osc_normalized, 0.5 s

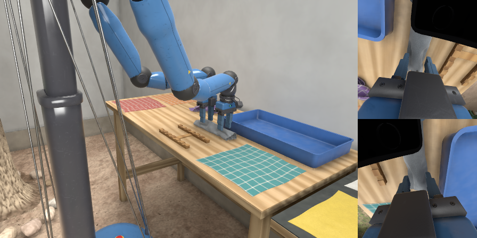R 564 -42 50, 0 3 -100, 100 8 0, 42. L 554 79 52, 1 -3 -100, -100 -8 -1, 42. Base. Camera -240 -896 478, 51 80 -32, 84 -54 1

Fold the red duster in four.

[-0.038, 0.000, 0.150, 0.000, 0.000, 0.000, 0.00, -0.040, -0.004, 0.149, 0.011, 0.006, 0.001, 0.00, 0.000, 0.000, 0.000]
